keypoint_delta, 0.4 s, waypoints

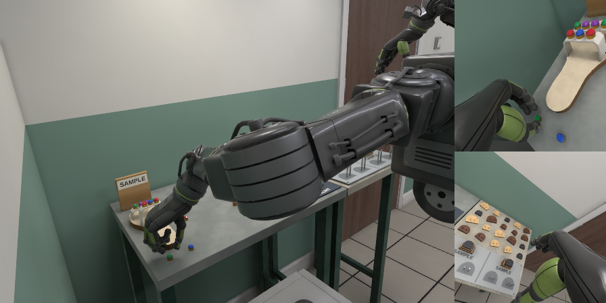R 569 73 1015, 0 100 0, -44 0 90, 96, tips 15 -12 123, 21 106 124, 4 106 125, -13 107 122, -28 104 102. L -162 394 557, 1 100 3, 100 -1 9, 16, tips 15 -31 125, 24 -62 125, 6 -63 125, -10 -40 66, -21 -39 60. Camera 424, -2 30 95, 100 7 0

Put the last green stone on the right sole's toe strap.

R500501501501499500501499500 L499520497495500498504500500t500497500i500502500m500502500r500501500l500500500
